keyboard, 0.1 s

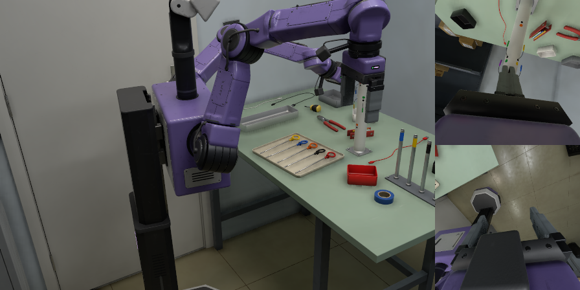R 291 405 957, 0 100 0, 26 0 -97, 94. L 458 600 1608, 72 64 25, -41 11 91, 2. Base. Camera 882, -3 45 89, 100 6 0

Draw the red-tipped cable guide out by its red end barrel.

L> a4 r20 s7 k4 q4 l1 x2
